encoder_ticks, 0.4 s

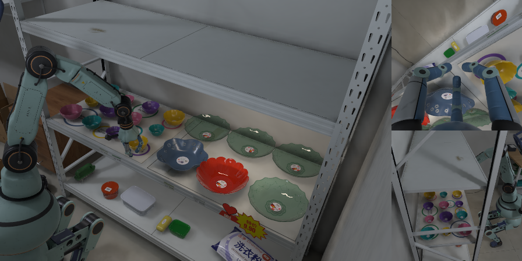R joints 36 6 119 15 40 -71, 359 -231 93, 9 -3 -100, 91 42 7, 24, tips 0 -20 147, 17 10 147, -17 10 147. Torso joints 23. Base. Camera -516 -1087 1070, 70 42 -58, 53 -85 4
2454,2120,3398,2221,2497,1246,24,0,-20,147,17,10,147,-17,10,147,23,0,0,2048

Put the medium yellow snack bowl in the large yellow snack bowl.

2420,2107,3453,2385,2392,1590,24,0,-20,147,18,10,146,-18,10,146,23,0,0,2048
